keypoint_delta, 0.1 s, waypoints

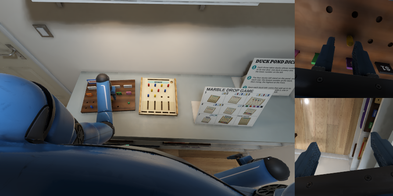R 479 749 -3, 0 100 0, -31 0 95, 94. L -272 803 464, 0 100 -1, -100 0 -5, 34. Base. Camera 876, 0 87 50, 100 0 0

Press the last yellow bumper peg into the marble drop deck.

R500500500 L487503500499500500499501500 B499500500
